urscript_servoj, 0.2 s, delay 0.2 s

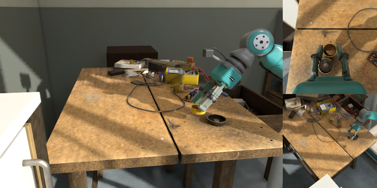R joints 23 -9 133 17 -85 159, 751 -116 823, 66 3 -75, 5 -100 0, 41. Camera 1007 510 1092, -11 -93 -35, -99 12 0
servoj([0.3947, -0.1630, 2.3204, 0.2892, -1.4826, 2.7750])
rq_move(146)

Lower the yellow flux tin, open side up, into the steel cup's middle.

servoj([0.3997, -0.1769, 2.3319, 0.2928, -1.4846, 2.7702])
rq_move(172)
